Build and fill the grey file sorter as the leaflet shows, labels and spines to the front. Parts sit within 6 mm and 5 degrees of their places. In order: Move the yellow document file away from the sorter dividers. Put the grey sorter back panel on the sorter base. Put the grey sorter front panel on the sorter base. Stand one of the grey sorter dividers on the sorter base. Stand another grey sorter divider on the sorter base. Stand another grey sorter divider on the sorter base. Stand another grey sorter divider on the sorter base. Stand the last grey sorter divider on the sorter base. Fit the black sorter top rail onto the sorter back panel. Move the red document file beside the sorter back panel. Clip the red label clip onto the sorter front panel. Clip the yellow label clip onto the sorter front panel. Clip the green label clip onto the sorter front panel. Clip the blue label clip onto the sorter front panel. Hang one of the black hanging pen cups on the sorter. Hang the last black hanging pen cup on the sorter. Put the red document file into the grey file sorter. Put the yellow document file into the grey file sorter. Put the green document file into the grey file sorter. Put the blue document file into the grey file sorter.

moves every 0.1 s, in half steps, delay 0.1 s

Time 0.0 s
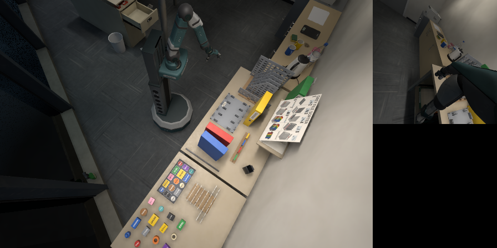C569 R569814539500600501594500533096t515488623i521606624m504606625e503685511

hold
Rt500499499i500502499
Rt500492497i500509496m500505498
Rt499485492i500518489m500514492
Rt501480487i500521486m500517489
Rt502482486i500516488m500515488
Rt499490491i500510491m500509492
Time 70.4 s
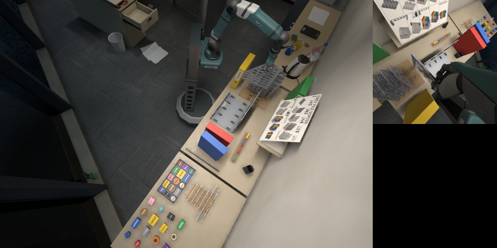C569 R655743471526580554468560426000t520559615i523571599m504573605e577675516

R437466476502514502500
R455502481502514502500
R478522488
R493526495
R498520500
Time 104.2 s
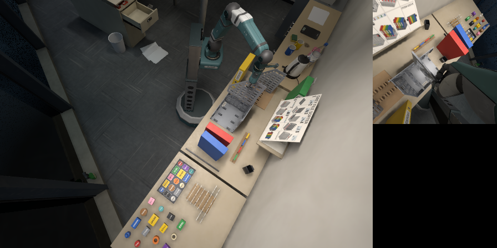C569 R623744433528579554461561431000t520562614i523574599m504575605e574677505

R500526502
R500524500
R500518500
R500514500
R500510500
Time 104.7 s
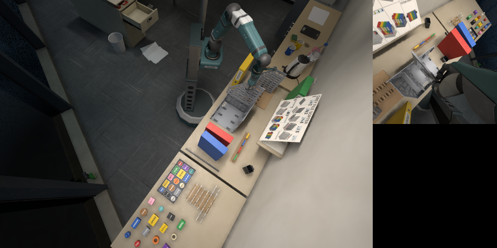C569 R623750433528579554461561431000t520562614i523574599m504575605e575677504

hold
R500502500
hold
hold
hold
R500512500
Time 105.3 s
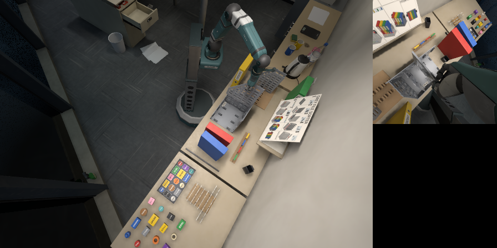C569 R623751433528579554461561431000t520562614i523574599m504575605e575677504

R500528500
R500544498
R500554498
R500564498500502500500
R498570498500504500500
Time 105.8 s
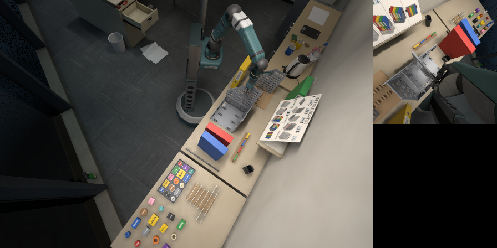C569 R623760433528579554461561431000t520562614i523574599m504575605e576678502

R498572498
R498572498498502500500
R498570498498502500500
R498568500
R500558500500502500500
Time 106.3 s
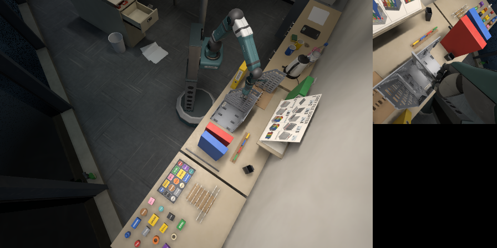C569 R623779432529579554459561432000t520562614i523574599m504575605e579681496

R500550500
R500548500
R500548500
R500552500
R500552500
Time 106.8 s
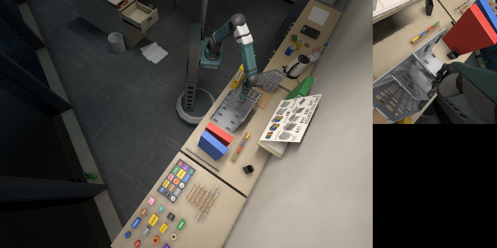C569 R623794432530579554459561433000t520562614i523574599m504575605e582684490

R500542500
R500530500
R500516500
hold
hold
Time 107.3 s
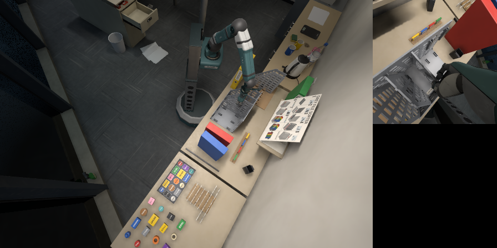C569 R623803432530579554459561432000t520562614i523573599m504576605e585687485

hold
R500498502498498500500
R500498502498494500500
hold
hold
hold
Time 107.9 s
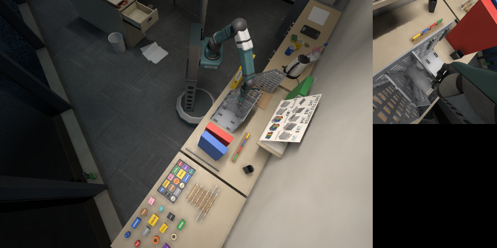C569 R623804432529579554461561431000t520562614i523574599m504575605e584687485

R500506498
R500514498500502500500
R500518498
R500516500
R500510502
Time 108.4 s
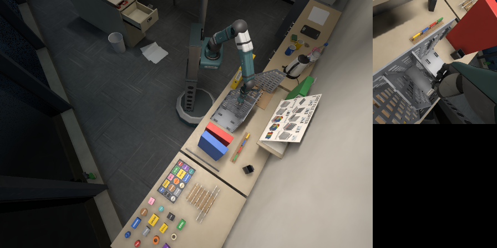C569 R623807432529579554460561431000t520562614i523574599m504575605e585688484

hold
hold
hold
R500506500
R500512500
R500514500
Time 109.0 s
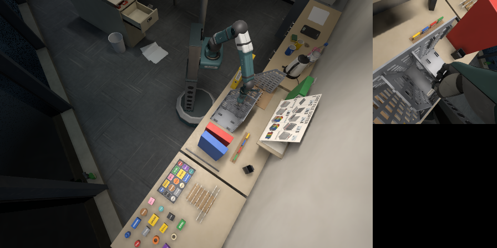C569 R623808432529579554460561431000t520562614i523574599m504575605e586689483

R500514500
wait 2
R500500500
hold
Rt498490506i500499500m500499500
Ri500500501m500500501
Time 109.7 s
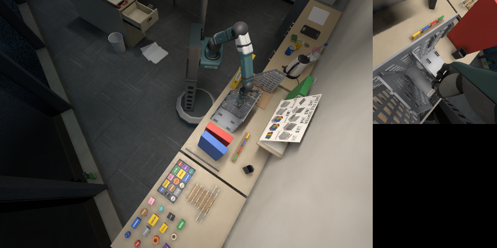C569 R623811432529579554460561431000t520562614i523574599m504575605e586690481

Rt497490506i500501500m500501500
Rt497489505i500501500m500501500
Rt498491504
Ri500499500
Rt499496501m500499500
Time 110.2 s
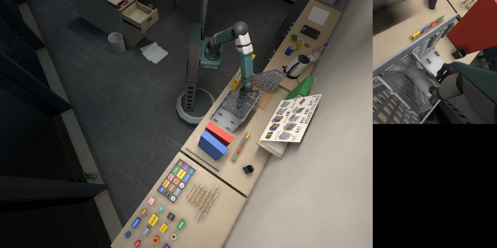C569 R623811432529579553460561431013t517547622i523574599m504576605e586690481

hold
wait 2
R497492495
R495480493500502500500
R497456495
R502434502
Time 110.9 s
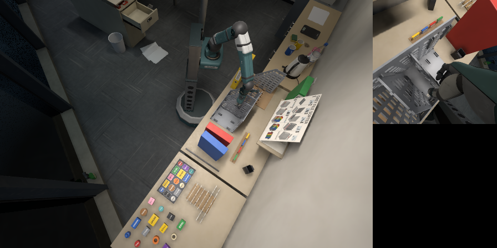C569 R622808431529579553460561432016t516543623i523573599m504575605e586689482

R519434518
R541448534502502500500
R560470550
R572486560500500500500
R577496567
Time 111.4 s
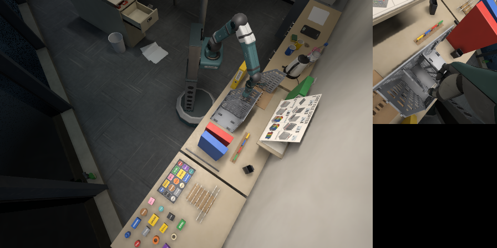C569 R632795439530579553459561432016t516543623i523573599m504575605e585684492

R579498567498498500500
R577500567
R577502567500496500500
R577502569500496500500
R577502569498496498500
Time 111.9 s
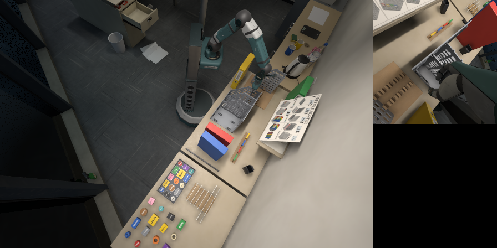C569 R653795457529580553461560431016t516543623i523573599m504575605e592683498

R577502567498496498500
R577502567
R579502567500498500500
R579502567498498498500
R577502567498498498500
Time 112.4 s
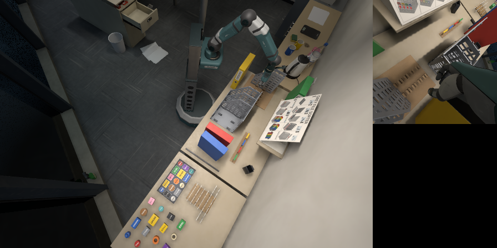C569 R674795475528580553463560429016t516543623i523573599m504575605e601686504

R577500567
R578500565
R579500565500502500500
R579498565500504500500
R576496563500506500500
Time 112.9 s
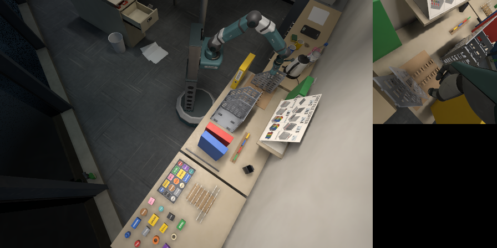C569 R695795493528580553463560429016t516543623i523573599m504575605e613691509

R560498550500506500500
R539500532500506498500
R520500514
hold
hold
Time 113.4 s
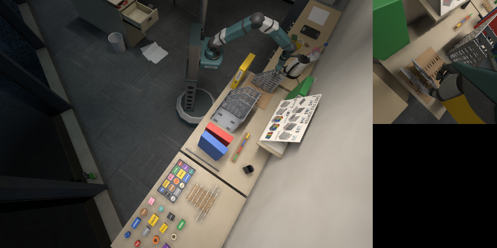C569 R707795502531580552460560431016t516543623i523573599m504575605e621697513

hold
R498512500
R498524502500498502500
R498534502
R500536500500500500500
R500538500
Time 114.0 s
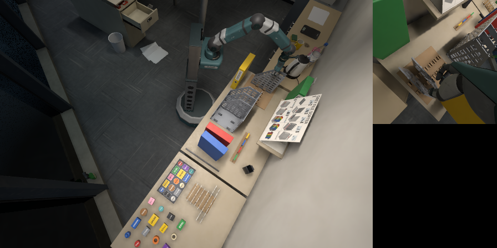C569 R706798502530580552460560431016t516543623i523573599m504575605e622699513

R500536500
R500536500
R500532500
R502522502
R502512502
